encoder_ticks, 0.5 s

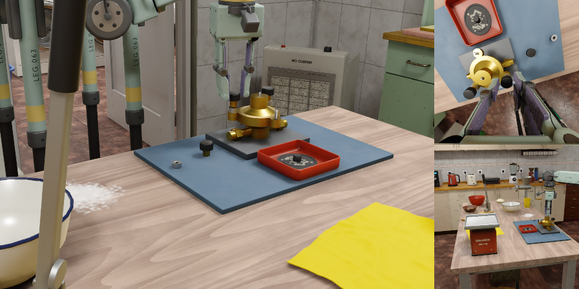R joints -63 110 78 114 67 92 -29, 648 15 116, 0 0 -100, -42 -91 0, 28. Torso joints 501. Camera 1341 -631 371, -70 61 -36, 65 76 2
1329,3300,2933,3346,2808,3099,1719,28,501

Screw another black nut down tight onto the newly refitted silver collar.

1328,3301,2934,3347,2808,3098,973,28,501
